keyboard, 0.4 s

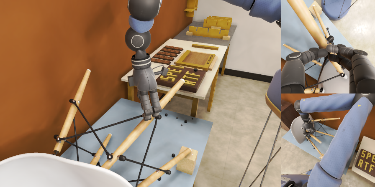R 27 455 618, 13 99 -7, 28 -11 -95, 0, tips 0 -12 159, 15 4 157, -15 12 161. Base. Camera 889, 0 51 86, 100 0 0

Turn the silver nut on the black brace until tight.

> s2 e14 thumb 0 -8 5 index 0 2 0 middle 0 10 4
